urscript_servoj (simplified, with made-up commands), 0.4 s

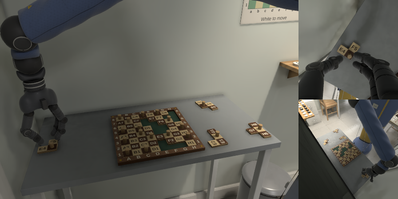R joints 106 -10 -124 70 -59 27 -109, 829 239 59, 0 1 -100, 20 -98 -1, 28, tips 0 -26 177, 15 25 178, -15 24 178. Torso joints 626. Camera 96 300 514, 75 -49 -45, -56 -83 -2
servoj([1.8521, -0.1749, -2.1635, 1.2196, -1.0320, 0.4671, -1.8954])
rq_move(207)
set_thumb([0.000, -0.026, 0.177])
set_index([0.015, 0.025, 0.178])
set_middle([-0.015, 0.024, 0.178])
set_torso([0.626])

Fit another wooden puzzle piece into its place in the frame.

servoj([1.8420, -0.1754, -2.1691, 1.2150, -1.0267, 0.4615, -1.8976])
rq_move(226)
set_thumb([0.000, -0.020, 0.177])
set_index([0.015, 0.020, 0.178])
set_middle([-0.015, 0.018, 0.178])
